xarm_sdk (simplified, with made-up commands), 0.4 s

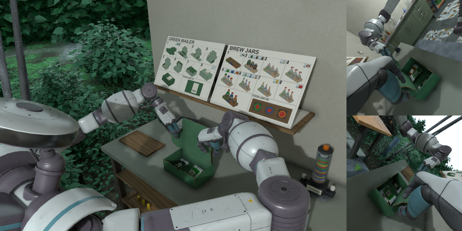R 801 -91 174, 28 10 -95, -12 99 7, 14, tips 21 34 153, 23 82 155, 8 54 93. L 828 148 177, 27 -16 -95, 33 94 -7, 14, tips 21 -34 153, 23 -82 155, 9 -54 93. Camera -79 -652 918, 67 58 -46, 63 -77 -7
right.set_servo_cartesian([800.8, -91.3, 174.1, 175.7, 17.1, -174.5])
right.set_gripper_position(101)
right.move_thumb(21.4, 33.7, 153.3)
right.move_index(22.9, 82.2, 154.7)
right.move_middle(8.2, 54.4, 92.8)
left.set_servo_cartesian([828.5, 147.7, 176.8, -175.7, 17.7, 162.0])
left.set_gripper_position(102)
left.move_thumb(21.3, -33.7, 153.1)
left.move_index(22.9, -82.3, 154.6)
left.move_middle(8.6, -54.4, 92.8)

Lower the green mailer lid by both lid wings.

right.set_servo_cartesian([800.9, -91.3, 174.3, 175.7, 17.2, -174.5])
right.set_gripper_position(73)
right.move_thumb(21.5, 38.1, 153.2)
right.move_index(22.9, 79.2, 154.7)
right.move_middle(8.1, 53.8, 92.5)
left.set_servo_cartesian([828.6, 147.8, 176.6, -175.7, 17.8, 162.0])
left.set_gripper_position(73)
left.move_thumb(21.3, -37.7, 153.1)
left.move_index(22.9, -79.3, 154.6)
left.move_middle(8.2, -54.3, 93.2)
